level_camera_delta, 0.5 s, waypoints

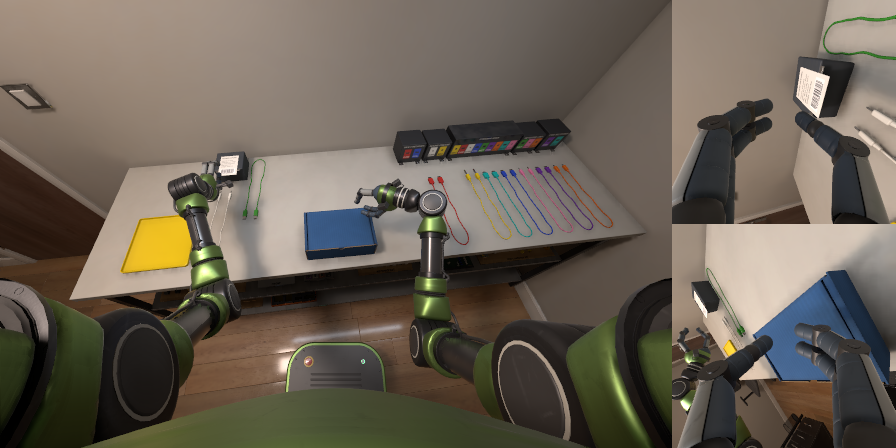R 90 659 484, -57 76 31, 67 64 -36, 24, tips 0 -21 145, 12 20 147, -12 20 147. L -446 658 644, -12 26 96, 3 96 -26, 24, tips 0 21 146, 12 -20 147, -12 -20 147. Base. Head 0 58. Camera 1619, 0 85 53, 100 0 0

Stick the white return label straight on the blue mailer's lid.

R500500500500500500501t500500500i500500500m500501500 L499543506500500500499t500501500i500501500m500499499 B500500500 E501500
